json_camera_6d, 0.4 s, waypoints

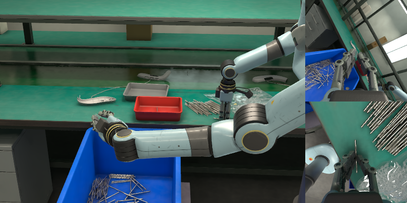R 313 75 1725, 0 90 44, 30 -43 86, 5. L -159 48 1212, -41 -28 87, 51 -86 -3, 6. Camera 822, 0 -90 -43
{"right": {"position": [0.313, 0.075, 1.725], "rotation": [-0.955, -0.129, 0.267, 0.296, -0.425, 0.855], "gripper": 0.005}, "left": {"position": [-0.159, 0.048, 1.212], "rotation": [-0.754, -0.429, -0.498, 0.511, -0.859, -0.035], "gripper": 0.006}}

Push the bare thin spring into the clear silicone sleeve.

{"right": {"position": [0.313, 0.059, 1.717], "rotation": [-0.955, -0.129, 0.268, 0.297, -0.429, 0.853], "gripper": 0.007}, "left": {"position": [-0.159, 0.048, 1.212], "rotation": [-0.754, -0.428, -0.498, 0.511, -0.859, -0.035], "gripper": 0.000}}
